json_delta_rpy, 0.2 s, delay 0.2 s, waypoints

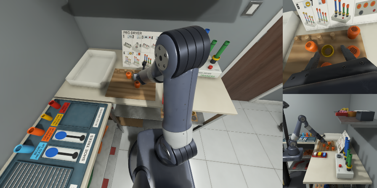R 564 164 83, 73 10 -68, 14 -99 0, 72. Base. Head 0 56. Camera 12 154 643, 56 0 -83, 0 -100 0

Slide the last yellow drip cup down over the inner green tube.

{"arm": {"position": {"x": -7.8, "y": 17.1, "z": -3.4}, "rotation": {"roll": 0.0, "pitch": 0.5, "yaw": 1.0}}, "base": {"forward": 0.0, "left": -0.4, "turn_left": 0.0}}
